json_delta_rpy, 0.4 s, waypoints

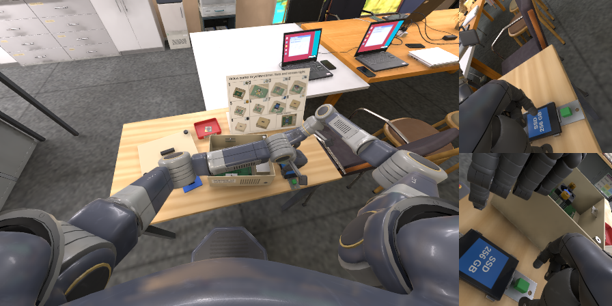R 500 -286 45, -1 1 -100, -16 99 1, 28, tips 15 17 125, 15 77 125, 7 44 74, -10 40 66, -22 39 59. L 374 -261 102, 0 1 -100, -36 93 1, 29, tips 15 -17 124, 15 -77 125, 6 -44 74, -10 -40 66, -21 -39 60. Base. Head -2 57. Camera 104 -5 673, 54 -2 -84, -3 -100 0

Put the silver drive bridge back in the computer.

{"right": {"position": {"x": 0.4, "y": -0.4, "z": 0.0}, "rotation": {"roll": -0.1, "pitch": -0.1, "yaw": 0.0}, "thumb": {"thumb_x": 0.1, "thumb_y": -0.2, "thumb_z": 0.0}, "index": {"index_x": -0.8, "index_y": -0.2, "index_z": -0.1}, "middle": {"middle_x": 0.0, "middle_y": 0.0, "middle_z": 0.1}, "ring": {"ring_x": 0.0, "ring_y": -0.2, "ring_z": -0.7}, "little": {"little_x": 0.4, "little_y": 0.0, "little_z": -0.5}}, "left": {"position": {"x": -11.9, "y": -47.4, "z": -55.3}, "rotation": {"roll": -0.5, "pitch": -0.1, "yaw": -11.8}, "grip": 0.29, "thumb": {"thumb_x": 0.1, "thumb_y": -0.1, "thumb_z": 0.0}, "index": {"index_x": -0.1, "index_y": 0.2, "index_z": 0.0}, "middle": {"middle_x": 0.0, "middle_y": 0.0, "middle_z": 0.1}, "ring": {"ring_x": 0.0, "ring_y": -0.1, "ring_z": 0.0}, "little": {"little_x": 0.3, "little_y": 0.1, "little_z": 0.0}}, "base": {"forward": 0.1, "left": 0.0, "turn_left": 0.0}, "head": {"pan": -0.1, "tilt": 0.0}}
